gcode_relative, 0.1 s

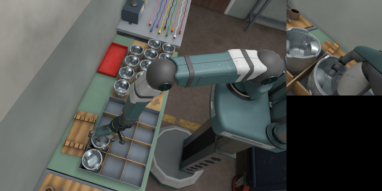R 557 245 80, -3 18 -98, 99 17 0, 81, tips 15 -1 124, 21 65 125, 4 125 121. Base. Camera 391 491 1069, 3 -51 -86, -96 -27 12

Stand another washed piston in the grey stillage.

G91 G1 X0.1 Y0.2 Z8.7
